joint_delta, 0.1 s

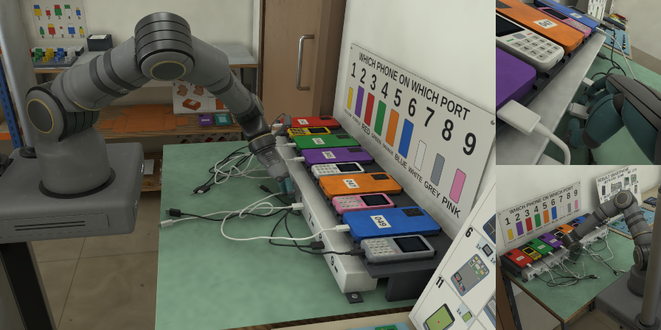R joints 34 56 57 110 80 -78 -8, 516 -11 15, 40 1 -92, 0 -100 -1, 14, tips 11 21 90, 14 58 92, 5 37 56. Torso joints 564. Base. Camera 297 -776 502, 14 88 -46, 99 -15 1

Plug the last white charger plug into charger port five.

R501499500502500500501499t502500501i500500500m500500505
